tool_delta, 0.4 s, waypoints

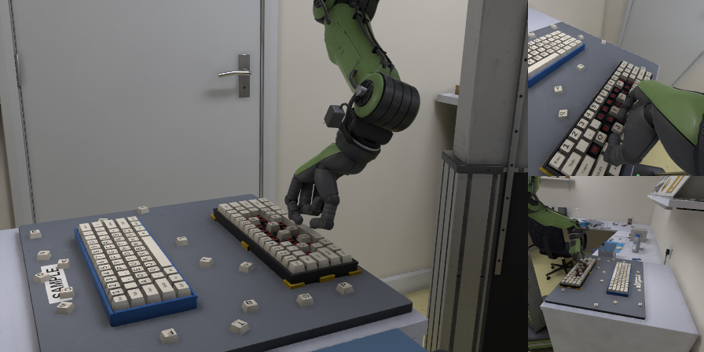R 65 309 792, -18 95 -27, -51 14 85, 14, tips 17 27 106, 17 68 108, 7 43 74, -10 41 66. Base. Camera 364, 0 28 96, 100 -1 0

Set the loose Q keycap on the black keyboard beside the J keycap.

R577504534490481456501t500500500i500500500m500500500r500500500 B500500500
